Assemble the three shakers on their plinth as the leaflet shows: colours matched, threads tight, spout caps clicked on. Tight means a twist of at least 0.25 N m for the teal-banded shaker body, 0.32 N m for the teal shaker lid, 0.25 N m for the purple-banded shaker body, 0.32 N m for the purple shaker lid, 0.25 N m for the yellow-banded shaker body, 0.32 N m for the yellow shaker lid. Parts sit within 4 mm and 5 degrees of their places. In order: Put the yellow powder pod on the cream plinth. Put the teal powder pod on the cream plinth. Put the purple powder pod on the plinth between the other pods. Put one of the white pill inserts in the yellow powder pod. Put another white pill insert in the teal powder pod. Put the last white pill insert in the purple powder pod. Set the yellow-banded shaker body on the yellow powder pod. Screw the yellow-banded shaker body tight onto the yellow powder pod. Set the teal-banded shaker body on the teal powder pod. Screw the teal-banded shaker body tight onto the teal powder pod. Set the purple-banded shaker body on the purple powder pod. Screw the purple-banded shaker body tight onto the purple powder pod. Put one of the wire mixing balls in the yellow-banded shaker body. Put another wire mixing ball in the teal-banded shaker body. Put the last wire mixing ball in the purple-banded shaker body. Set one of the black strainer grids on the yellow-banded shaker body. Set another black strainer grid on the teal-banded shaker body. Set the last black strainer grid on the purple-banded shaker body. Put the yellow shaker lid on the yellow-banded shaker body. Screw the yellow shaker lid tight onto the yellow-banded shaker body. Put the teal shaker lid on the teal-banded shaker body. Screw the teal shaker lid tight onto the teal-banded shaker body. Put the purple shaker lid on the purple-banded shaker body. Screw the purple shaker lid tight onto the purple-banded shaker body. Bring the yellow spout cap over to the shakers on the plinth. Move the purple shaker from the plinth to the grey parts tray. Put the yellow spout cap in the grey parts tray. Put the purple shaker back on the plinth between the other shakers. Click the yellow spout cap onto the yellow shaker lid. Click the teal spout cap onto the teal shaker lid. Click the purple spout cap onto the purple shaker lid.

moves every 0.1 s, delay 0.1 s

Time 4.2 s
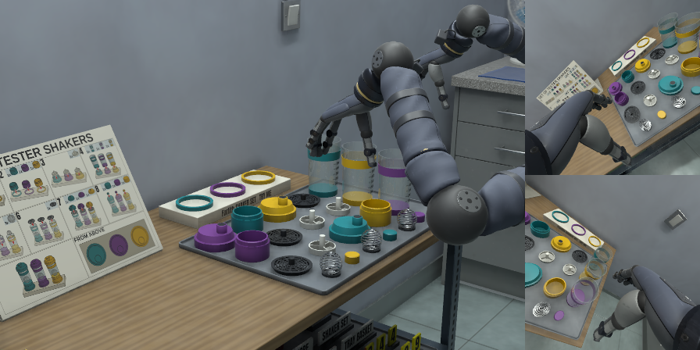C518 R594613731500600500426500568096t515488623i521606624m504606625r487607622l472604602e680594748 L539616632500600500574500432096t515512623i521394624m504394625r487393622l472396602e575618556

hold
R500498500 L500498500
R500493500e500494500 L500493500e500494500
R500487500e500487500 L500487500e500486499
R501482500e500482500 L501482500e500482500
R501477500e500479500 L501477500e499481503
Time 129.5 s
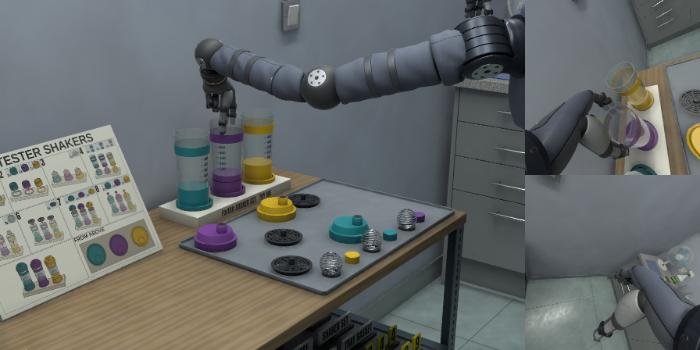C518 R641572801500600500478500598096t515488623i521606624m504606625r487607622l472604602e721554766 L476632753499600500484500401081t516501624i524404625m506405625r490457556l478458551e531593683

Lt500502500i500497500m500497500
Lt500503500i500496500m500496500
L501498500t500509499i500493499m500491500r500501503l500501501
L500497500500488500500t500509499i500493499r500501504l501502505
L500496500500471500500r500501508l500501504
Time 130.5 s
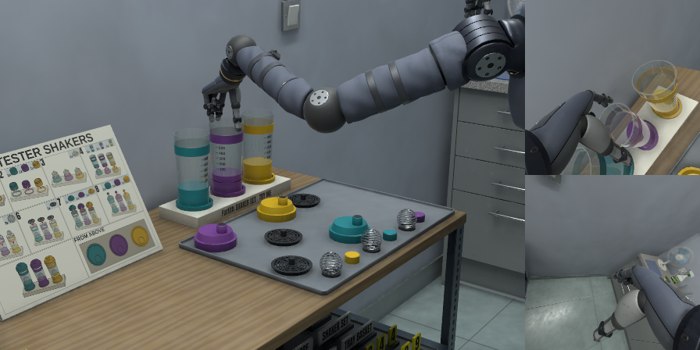C518 R641572801500600500478500598096t515488623i521606624m504606625r487607622l472604602e721554766 L476631752500600500567500426096t515512623i524394624m506394625r490460565l478460557e532604668

L500501501500450500500l500500502
L500500500500450500500l500500502
L500501500500450500500
L501502501499451500500
L501503501499454500500t500499500i500503501m500501500
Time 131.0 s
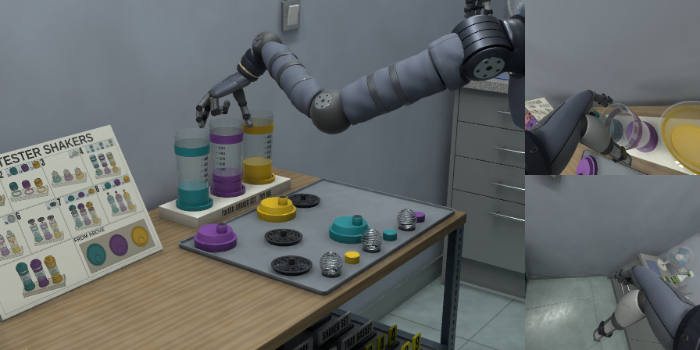C518 R641572801500600500478500598096t515488623i521606624m504606625r487607622l472604602e721554766 L476631752499600501600500510096t515512623i524394624m506394625r490460566l478461559e537607686

L501502501499468500500t500491501i500512501m500510500
L502502500499486500500t500489501i500514501m500512500
L501501499t500492501i500505500m501511500
Lt500494500i500500499
Lt500491501i500505500m500503500r500500499
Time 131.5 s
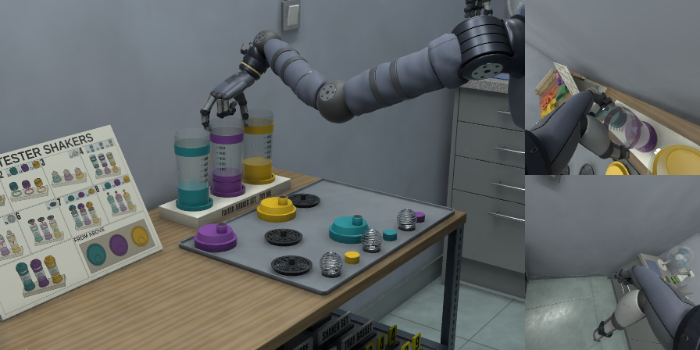C518 R641572801500600500478500598096t515488623i521606624m504606625r487607622l472604602e721554766 L476632752499600500593501538083t515503624i524405625m507405625r490460566l478461559e540604695

Lt500476501i499512501m499510500r500500497l501500498
Lt501463499i499518501m499517499
Lt501467499i499516501r500500497l501500497
L500501499500504500500t501470499i499517501r500500497
L500503499500518500500l501500498
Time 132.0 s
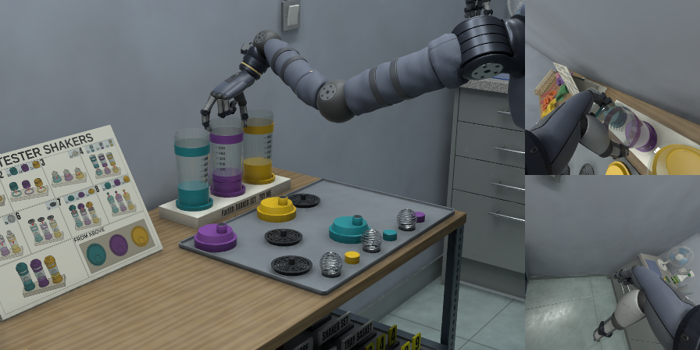C518 R641572801500600500478500598096t515488623i521606624m504606625r487607622l472604602e721554766 L476632753499600500595501532079t515500625i524406625m505405625r490460562l479460556e540605694

L500504499500533499500r500500497l501500498
L500505499500544499500t501469498l500500498e487507455
L500505500500549499500e486501454
L500505500499550499500t501468498i499518500m501517498r500499497l500500498
L500504500500550499500
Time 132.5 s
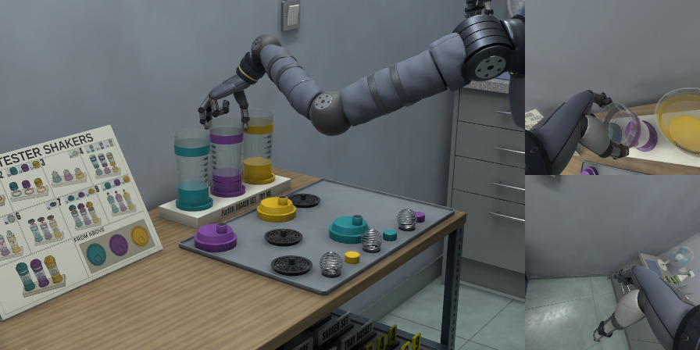C518 R641572800500600500478500598096t515488623i521606624m504606625r487607622l472604602e721554766 L476632753499600499587500451079t516500625i524406625m506405625r490460558l479460553e534606674

L500504500500550499500t500471499i499517501m501516499l500499498
L500504500500549499500t500473499i499515500m500515499r500499498
L500504500500547499500t500475500i499514501m500514500l500499499
L499504500500546499500t500476500m500513500r500499499l500499499
L499504499499544499500t500476500i499513501r500498499l500499499
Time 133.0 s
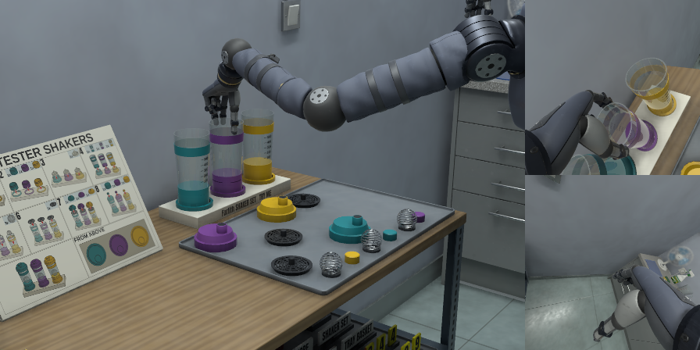C518 R641572800500600500478500598096t515488623i521606624m504606625r487607622l472604602e721554766 L476633753499600500517500402079t515500624i524406625m506406625r490458556l478459551e531601671

L499505500499542500500t500479500i499512500m500512499r500499500
L500503500500530500500t500491501i499505501m500505500
L501501500t499500500i500499500m500499500r500501500l500501501
L500500500499503499500t500501500i500498500m500498500r500501500
Lt500502500i500497500m500497500
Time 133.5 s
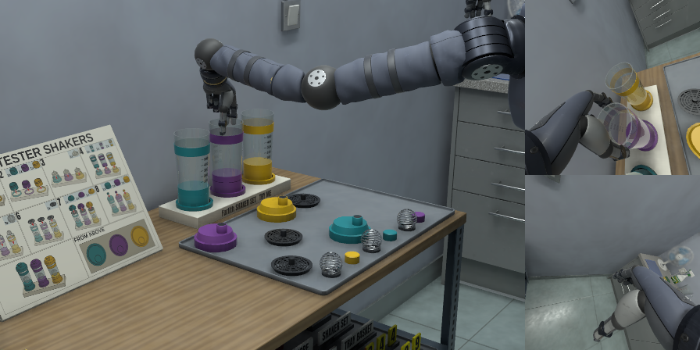C518 R641572801500600500478500598096t515488623i521606624m504606625r487607622l472604602e721554766 L476633753500600500483500401083t516502624i524405625m506404625r490458556l478459551e531594683

L501499500t500503500i500496500m500496500
L501498500t499508499i500494500m500491500r500501502l501500502
L500497500500488500500t499508499i500494500m500491500r500501506l501500503
L500496499500471500500i500495499r500501505l501501503
L501497499500461500500i500497499l501501505e501522465
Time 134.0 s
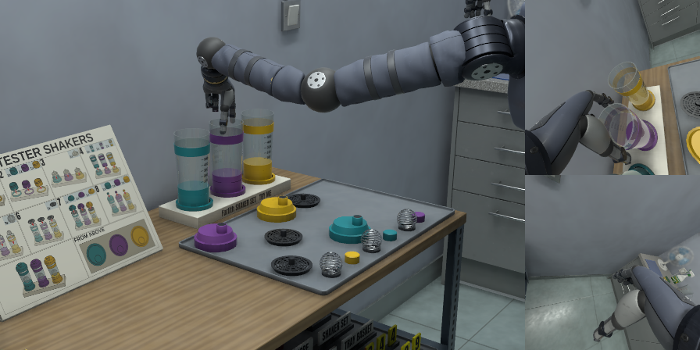C518 R641572801500600500478500598096t515488623i521606624m504606625r487607622l472604602e721554766 L476632752500600499511499401096t515512623i524397625m506394625r490460561l479460555e531598676

L501497499500455501500r500500502
L501499500501452500500i500496499r500500502l500501504e504515483
L501500502501451500500r500500502l500500502
L500501502500450500500r500500502
L500500501500450500500r500500502
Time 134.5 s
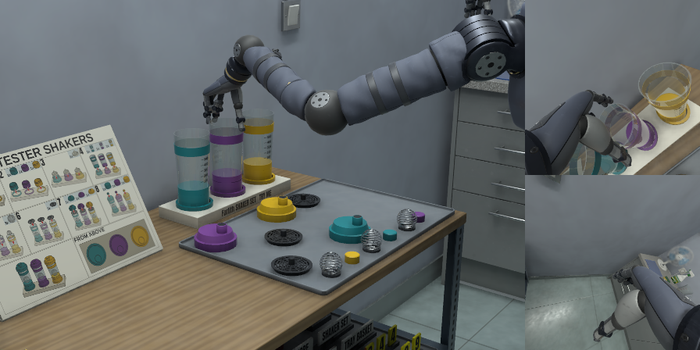C518 R641572801500600500478500598096t515488623i521606624m504606625r487607622l472604602e721554766 L476631752500600500580500440096t515512623i524394624m506393625r490460564l479461559e533605670

L500500500500450500500r500500502
L500501500500450500500
L501502501500451500500
L501503501499455500500t500499500i500503501m500501500
L501502501499468500500t500491501i500512501m500510500
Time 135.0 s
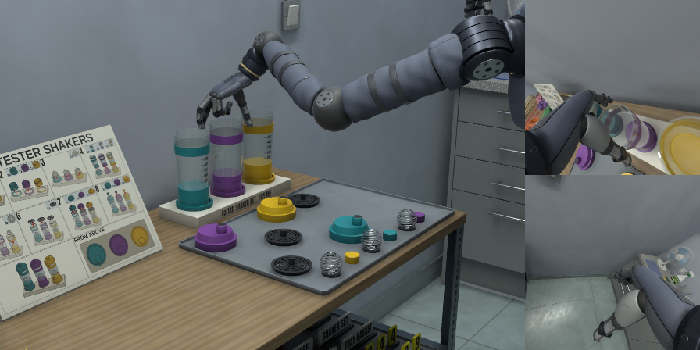C518 R641572801500600500478500598096t515488623i521606624m504606625r487607622l472604602e721554766 L476632753499600501595500531096t515511623i524396625m506394625r490460566l479461559e539606690

L501501500499485500500t500489501i500514501m500512500
L501501499t500493501i500505500m500512500
L501501499t500496500i500503500m501505500
Lt500493501i499504500
Lt500478502i499512501m500509500r500500498l500500498
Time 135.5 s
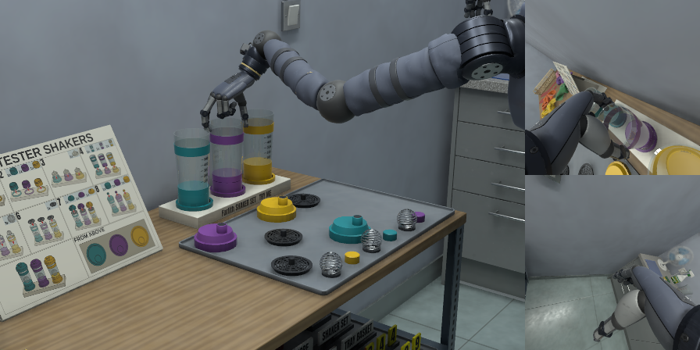C518 R641572800500600500478500598096t515488623i521606624m504606625r487607622l472604602e721554766 L476632752499600500592501538082t515503624i524406625m506405625r490460566l479461559e540605695

Lt501464500i499517501m499516499r500500497
Lt502464499i499518501m499517499l501500497
L500501500500504500500t502461497i498521500m500520498r500500497
L500504500500519500500t502458495i498524499m500522497r500500497l501499498
L499506499500533500500l500500498
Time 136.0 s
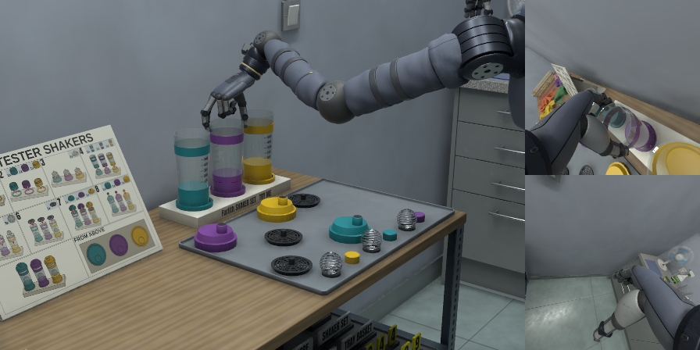C518 R641572801500600500478500598096t515488623i521606624m504606625r487607622l472604602e721554766 L476633753499600500596501527078t515499625i524407626m506406625r491460562l479460556e539606691

L500507498499542499500t502457495r500500497l500500498
L500508499499547499500l500500498
L499509499500548499500r500499497l500499498
L499510499500548499500t501457495i498523500l500499498
L499511500499548500500
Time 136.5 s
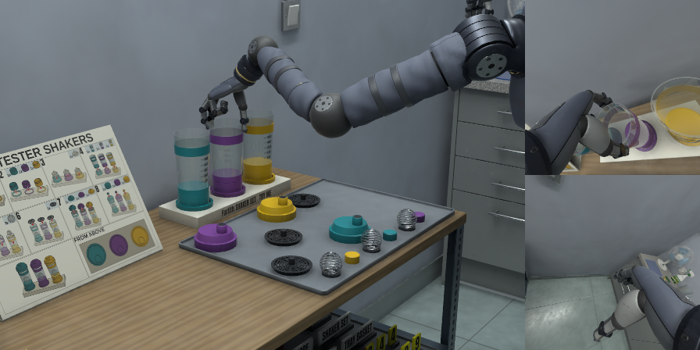C518 R642572800500600500478500598096t515488623i521606624m504606625r487607622l472604602e721554766 L476633753500600500584500446077t516499625i524407625m506406625r491459558l479459553e534607671

L499511500499548500500r499499499l500499498
L498511499499548499500
L498512500500548499500
L498512500500547499500t498458495r500499499
L499513501499545499500
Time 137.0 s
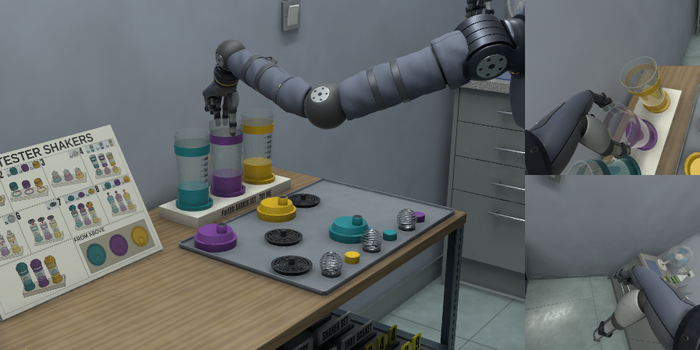C518 R642572800500600500478500598096t515488623i521606624m504606625r487607622l472604602e721554766 L476633752499600500504500400077t520499625i523407625m505407625r490458556l478458551e531600674

L499512502499532499500t494457495r500499499
L500512501500515499500t498456495m501520498
hold
L499512500
hold
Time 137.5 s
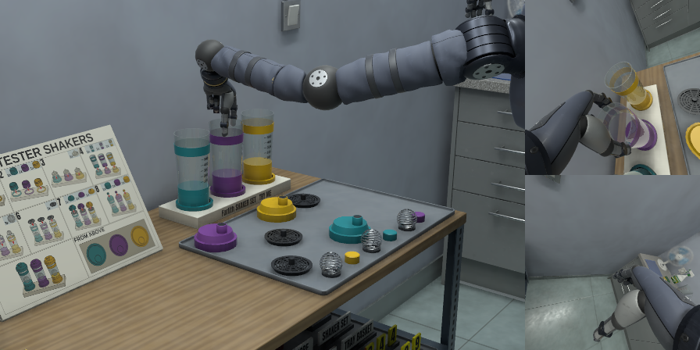C518 R642572800500600500478500598096t515488623i521606624m504606625r487607622l472604602e721554766 L476633752499600501484501401077t520499625i523407625m505407625r490457556l478458551e531594683

Lt498461496i499521500m501518498
L499509501t499482501i500509501m501508500
L499504501t500501500i500499500m500499500
L499502501t500501500i500498500m500498500
Lt500502500i500497500m500497500
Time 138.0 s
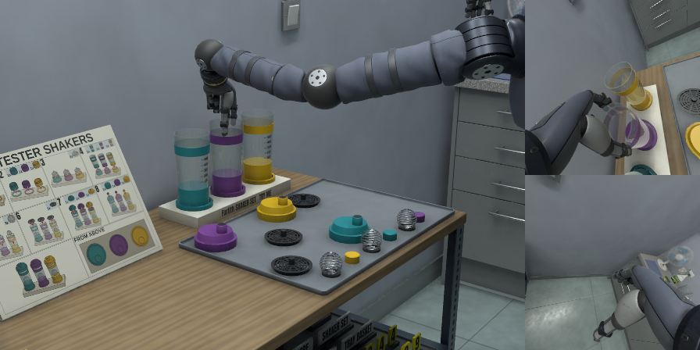C518 R641572801500600500478500598096t515488623i521606624m504606625r487607622l472604602e721554766 L476633753499600500483500401082t520502625i523405625m504405625r490457556l478458551e531594683

Lt500503500i500496500m500496500
L501499500t498509499i500492500m500490501r500502502l500501501
Lt496510497i500493499m501490500r500502506l500502505
L500499500t496507498i500494499r500500505l500501504
L500499500t497502499r500500503l501501506
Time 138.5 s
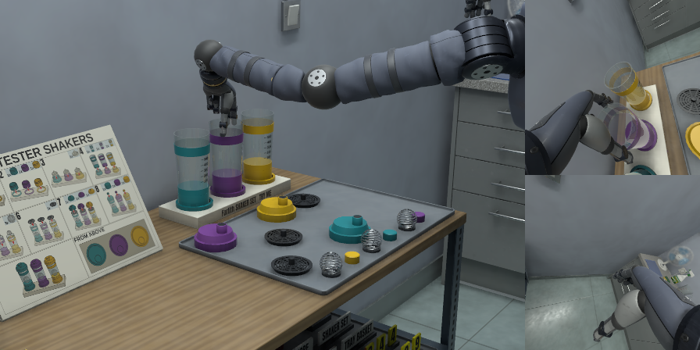C518 R641572801500600500478500598096t515488623i521606624m504606625r487607622l472604602e721553766 L476633753500600500483500401096t517512623i523395624m505394625r490459561l478460554e531594683

Li501499500m501499500r500500502
Lm501500500r500500502l501501504
Lr500500502l500500502
Lr500500502
Lr500500502
hold
Lr500501501
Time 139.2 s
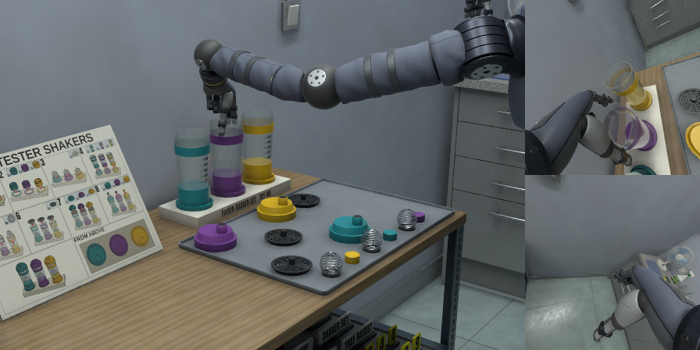C518 R641572801500600500478500598096t515488623i521606624m504606625r487607622l472604602e721554766 L476633753500600500483500401096t515512623i524394624m506394625r490460565l479461559e531594683

Lr500501501
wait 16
L500493500
L502486499
L510478495500504500500
L521475490500508500500t500490501i500504501m500505500
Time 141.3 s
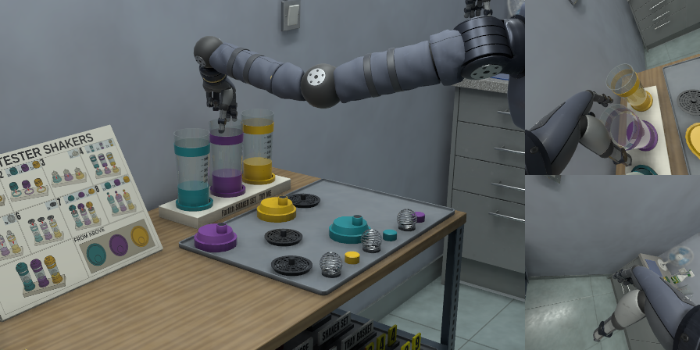C518 R641572801500600500478500598096t515488623i521606624m504606625r487607622l472604602e721554766 L477629752500600500482500402096t515512623i524394624m506394625r490460566l479461559e530593681

L536484484500513500500t500482501i500512501m500513500
L547498478500517499500t500484501i500513501m500513500
L551511476499519499500t500487500i500511499m500512500
L551518477499519499500i500511499m500512500
L551520478500518499500t500495500i500501500m500502500e510524469
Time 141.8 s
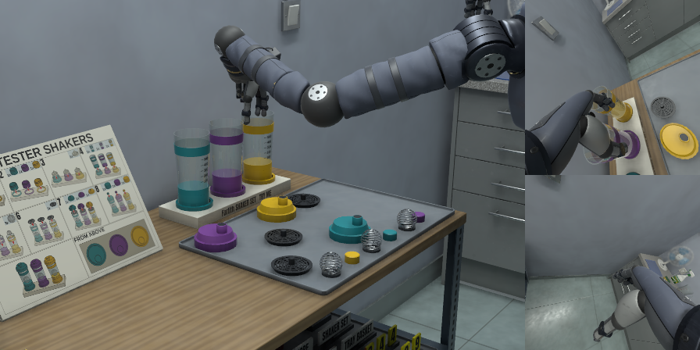C518 R641572801500600500478500598096t515488623i521606624m504606625r487607622l472604602e721554766 L499627742499600500456499410068t515493624i524410625m506409625r490460566l479461559e531603661

L551521477500518499500t500490500i500503501m500504500r500500498l500500499
L551522477500518499500t500499500i500502500m500501500r500500501l501500500
L550521477499519498500t500495500i499507500m500505500r500500499
L550521477499519499500t500504500i500503500m500503500r500500501l500500501
L550521478500518499500
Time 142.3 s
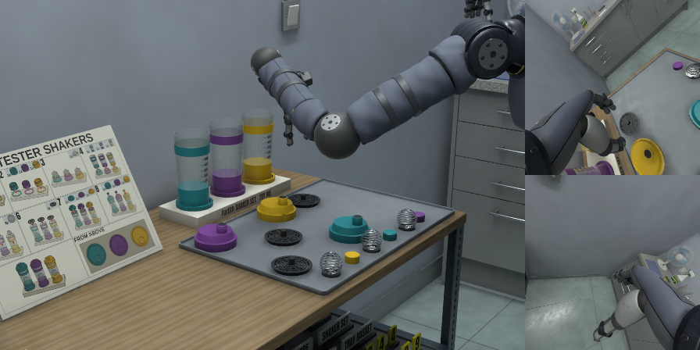C518 R641572801500600500478500598096t515488623i521606624m504606625r487607622l472604602e721554766 L526638730499600500428499431054t515486624i523417625m506416625r490460565l479461559e538615648

L550522478500518499500
L550522477500518499500
L550521477499518499500
L550521477499519499500
L550521478500519499500
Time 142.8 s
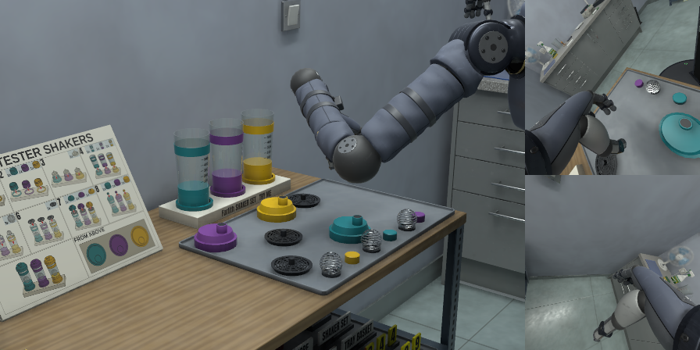C518 R641572801500600500478500598096t515488623i521606624m504606625r487607622l472604602e721554766 L553649718499600500409499459057t515489624i524417626m506417625r490460566l478461560e547622637

L550521478500518499500
L549520478500517499500
L546518479500516499500
L535514484500513499500
L522509490500508500500
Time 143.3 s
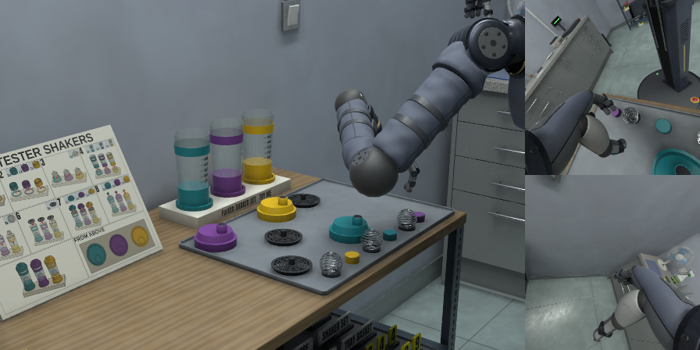C518 R641572801500600500478500598096t515488623i521606624m504606625r487607622l472604602e721554766 L579660706500600500400500490057t515489624i524417626m506417625r490460566l478461560e553626631

L510504496500504500500
L503501499
hold
L500500500
L500501500
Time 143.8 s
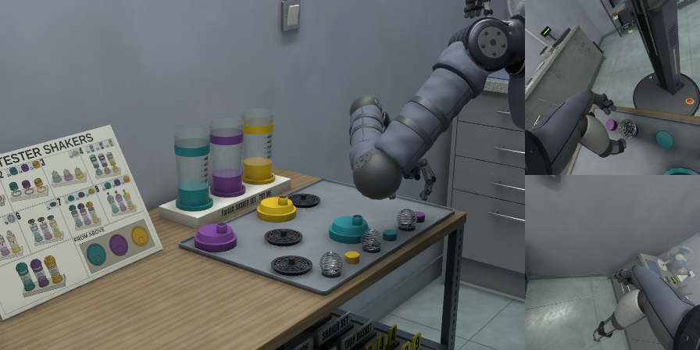C518 R641572801500600500478500598096t515488623i521606624m504606625r487607622l472604602e721554766 L583662705500600500400500496057t515489624i524417626m506417625r490460566l478461560e554626631

L501509500
L501517500499500499500e508506499
L500523500
L500524500
L500519500
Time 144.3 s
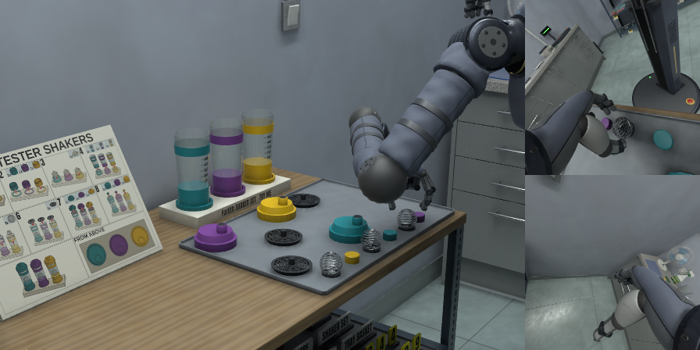C518 R641572801500600500478500598096t515488623i521606624m504606625r487607622l472604602e721554766 L583671705501600499400501496057t515489624i524417626m506417625r490460566l478461560e557628630

L501512500t500495500i500504500m500504500
L500508500t500488500i500512500m500512500
L500506500t500497500i500505500m500505500
L500503500t500495500i500502500m500502500r500500499l500500499
Lt500490499i499503499m500503499r500500497l500500497
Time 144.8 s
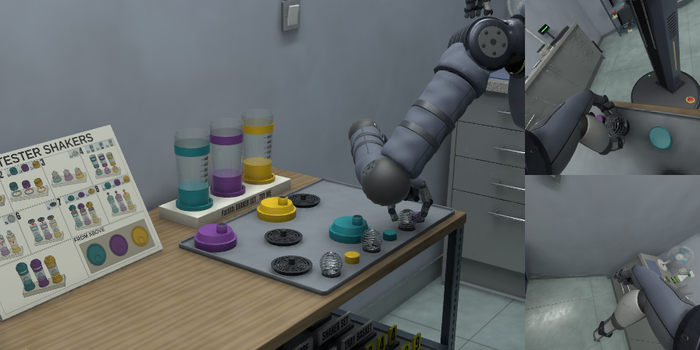C518 R641572801500600500478500598096t515488623i521606624m504606625r487607622l472604602e721554766 L583675705501600499400501496044t515483624i524424626m506424625r490460566l478461560e558629630

Lt501484498i499507499m500507499l501500497
Lr500500497
Lt501486497i499508499m500508498r500500497l501499498
Lt501486497l501500498
Lr500500497l500500498
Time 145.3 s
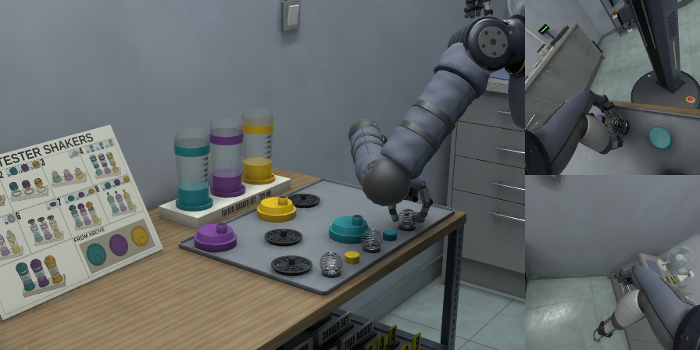C518 R641572801500600500478500598096t515488623i521606624m504606625r487607622l472604602e721554766 L583675705501600499400501496040t515480624i524425625m506425625r490460561l479460555e558629630

L500494500r500500497l500500498
L498486502501498501500
L489478509501493501500r500499498l500499498
L478473517500486500500
L469471525500481500500
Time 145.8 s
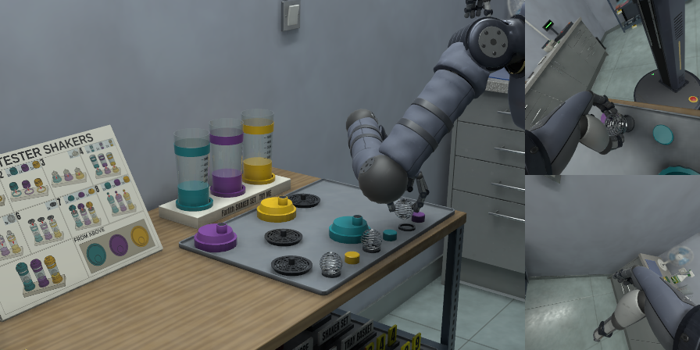C518 R641572801500600500478500598096t515488623i521606624m504606625r487607622l472604602e721554766 L578667709500600500401500485040t515480624i523425625m506425625r491459558l479459553e556628631

L463471530500477500500r499499499l500499499e492501517
L461471533500475500500
L461472532500475500500
L461472532500476500500r500499499l500500499
L461471532500476500500
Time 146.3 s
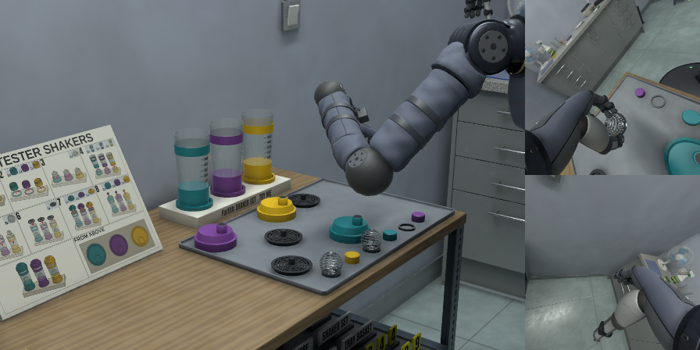C518 R641572801500600500478500598096t515488623i521606624m504606625r487607622l472604602e721554766 L557651726500600500418500443040t515480624i523425625m506425625r490459557l478458552e549626642

L461471533501475501500
L461471532501475501500
L461472532500475500500
L461471532500475501500
L461471532500475501500e488486528
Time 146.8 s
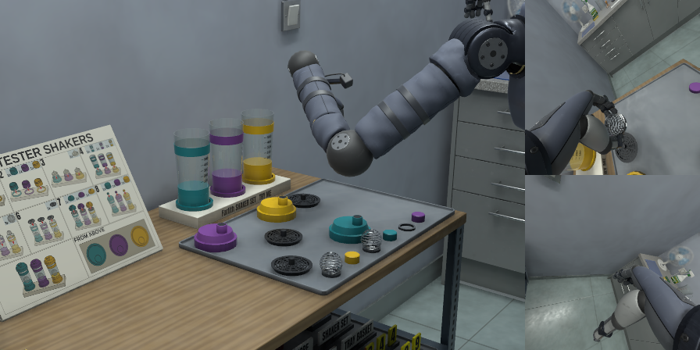C518 R641572801500600500478500598096t515488623i521606624m504606625r487607622l472604602e721554766 L536635743501600500453500412040t515480624i523425625m506425625r490458556l478459551e541619655

L462472532501476501500
L462472533501476501500
L461472533500475501500
L460474533500474501500
L459479534501474501500
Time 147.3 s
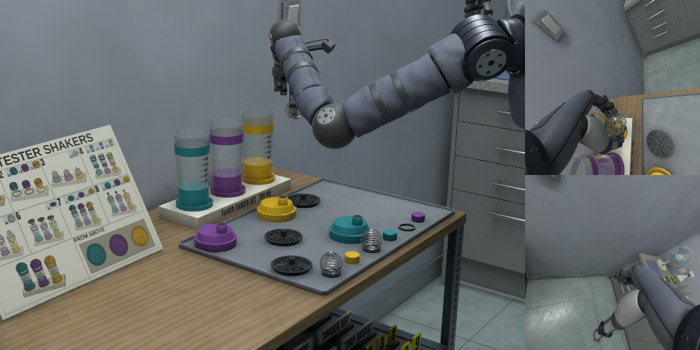C518 R641572801500600500478500598096t515488623i521606624m504606625r487607622l472604602e721553766 L514620761501600500499500400040t515480624i523425625m506425625r490458556l478459551e535609673

L459490535501474501500
L461499533500475501500
L470504526500481501500
L481504517500488502500
L492503508500494502500
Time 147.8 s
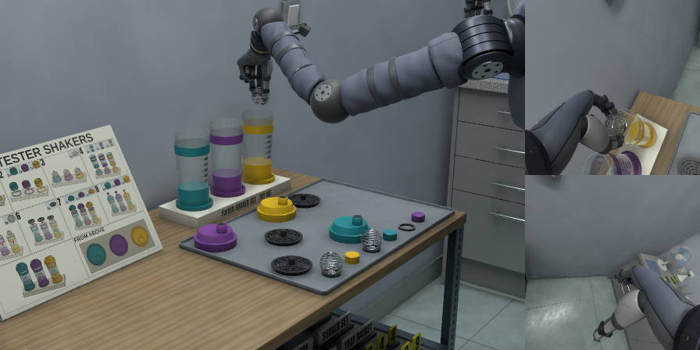C518 R641572801500600500478500598096t515488623i521606624m504606625r487607622l472604602e721553766 L496618776501600500537500407040t515480624i523425625m506425625r490458556l478459551e537602689

hold
hold
hold
hold
hold
L500509500t500485497i500507499r500499499
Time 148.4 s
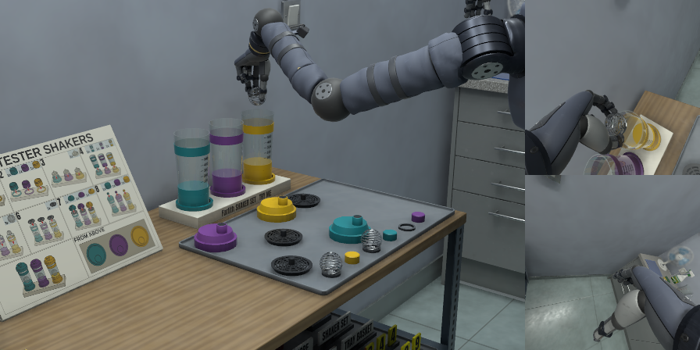C518 R641572801500600500478500598096t515488623i521606624m504606625r487607622l472604602e721553766 L495618777500600500538500408040t515480624i523425625m506425625r490458556l478459551e537602690

L500517500
L500518500
L500514501
L501510500
L501506500
